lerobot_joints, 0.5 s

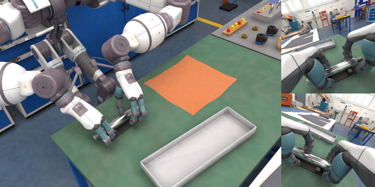R joints 109 78 -76 118 64 -54 56, 721 -354 38, 6 24 -97, 100 -8 4, 51, tips 22 22 153, 30 94 154, 6 93 154. L joints 118 14 -85 103 44 -77 92, 730 -238 36, 2 -27 -96, -100 8 -5, 50, tips 22 -23 153, 30 -94 154, 6 -93 154. Torso joints 288. Camera 1264 -672 744, -54 52 -66, 74 67 -7
{"right_j1.pos": 109.2, "right_j2.pos": 78.0, "right_j3.pos": -75.7, "right_j4.pos": 118.1, "right_j5.pos": 64.1, "right_j6.pos": -53.6, "right_j7.pos": 55.8, "right_grip.pos": 43, "right_thumb_x.pos": 21.6, "right_thumb_y.pos": 22.3, "right_thumb_z.pos": 153.0, "right_index_x.pos": 29.7, "right_index_y.pos": 93.8, "right_index_z.pos": 154.4, "right_middle_x.pos": 6.0, "right_middle_y.pos": 93.2, "right_middle_z.pos": 154.4, "left_j1.pos": 117.6, "left_j2.pos": 13.8, "left_j3.pos": -85.5, "left_j4.pos": 103.1, "left_j5.pos": 43.9, "left_j6.pos": -77.1, "left_j7.pos": 92.1, "left_grip.pos": 42, "left_thumb_x.pos": 21.8, "left_thumb_y.pos": -22.9, "left_thumb_z.pos": 153.3, "left_index_x.pos": 29.6, "left_index_y.pos": -93.8, "left_index_z.pos": 154.3, "left_middle_x.pos": 6.0, "left_middle_y.pos": -93.1, "left_middle_z.pos": 154.4, "t1.pos": 288.3}

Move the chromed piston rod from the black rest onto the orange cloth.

{"right_j1.pos": 109.2, "right_j2.pos": 78.0, "right_j3.pos": -75.7, "right_j4.pos": 118.1, "right_j5.pos": 64.1, "right_j6.pos": -53.6, "right_j7.pos": 55.8, "right_grip.pos": 30, "right_thumb_x.pos": 21.6, "right_thumb_y.pos": 29.2, "right_thumb_z.pos": 153.1, "right_index_x.pos": 29.6, "right_index_y.pos": 85.7, "right_index_z.pos": 154.3, "right_middle_x.pos": 6.0, "right_middle_y.pos": 83.1, "right_middle_z.pos": 154.4, "left_j1.pos": 117.6, "left_j2.pos": 13.8, "left_j3.pos": -85.5, "left_j4.pos": 103.1, "left_j5.pos": 43.9, "left_j6.pos": -77.1, "left_j7.pos": 92.1, "left_grip.pos": 28, "left_thumb_x.pos": 21.3, "left_thumb_y.pos": -31.4, "left_thumb_z.pos": 153.3, "left_index_x.pos": 29.6, "left_index_y.pos": -85.7, "left_index_z.pos": 154.3, "left_middle_x.pos": 6.1, "left_middle_y.pos": -83.2, "left_middle_z.pos": 154.4, "t1.pos": 288.3}
